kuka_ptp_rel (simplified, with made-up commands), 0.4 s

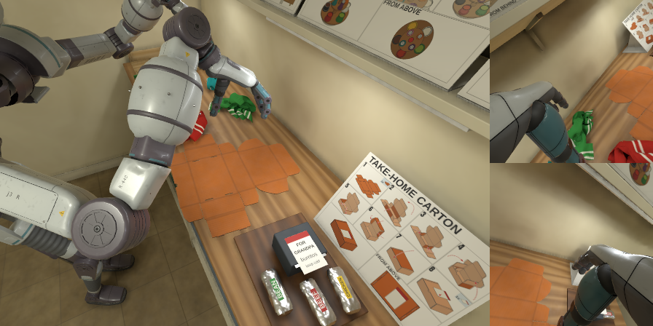R joints 101 24 -47 101 46 -109 51, 777 -48 1228, 0 -1 -100, 100 0 0, 119, tips 21 -14 152, 30 130 154, 6 130 155. L joints 71 68 -11 118 70 -99 31, 622 438 1219, 0 0 -100, -100 0 0, 85, tips 21 14 152, 22 -129 153, 9 -54 93. Torso joints 461. Base. Camera 748 -696 1659, 5 71 -70, 100 -6 2

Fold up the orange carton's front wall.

R: PTP_REL {A1 -7.44, A2 8.69, A3 -4.58, A4 16.28, A5 -5.03, A6 9.67, A7 5.75}
R: GRIP(98.4)
R: SET_thumb({thumb_x 0.2, thumb_y 13.8, thumb_z 0.8})
R: SET_index({index_x -0.1, index_y -14.2, index_z 1.0})
R: SET_middle({middle_x 0.1, middle_y -14.4, middle_z -0.1})
L: PTP_REL {A1 -0.82, A2 -4.74, A3 -2.86, A4 0.81, A5 -0.37, A6 2.79, A7 -2.46}
L: GRIP(76.3)
L: SET_thumb({thumb_x 0.1, thumb_y -5.9, thumb_z 1.7})
L: SET_index({index_x 0.0, index_y 4.0, index_z 1.0})
SET_base({forward -0.1, left 0.3, turn_left -0.01})
